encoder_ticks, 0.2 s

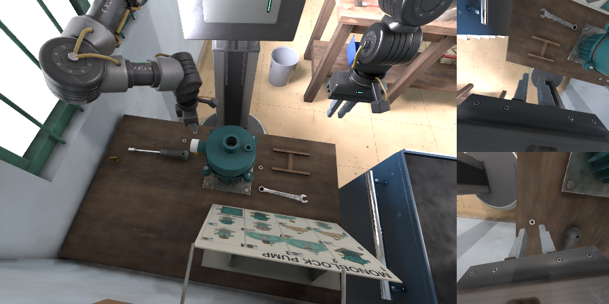R joints 88 16 -123 136 -67 -24 -76, 310 -164 64, 0 0 -100, 98 19 0, 26. L joints 123 40 -114 132 -72 17 -6, 408 259 282, -1 0 -100, -11 -99 0, 19. Torso joints 783. Base. Camera 770 -37 758, -45 1 -89, -1 100 1
3050,2227,653,3595,1286,1770,1189,26,3443,2501,754,3555,1232,2243,1981,19,783,0,0,2048

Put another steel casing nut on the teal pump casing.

3007,2232,639,3557,1297,1738,1150,26,3443,2500,754,3555,1232,2243,1981,19,783,0,0,2048
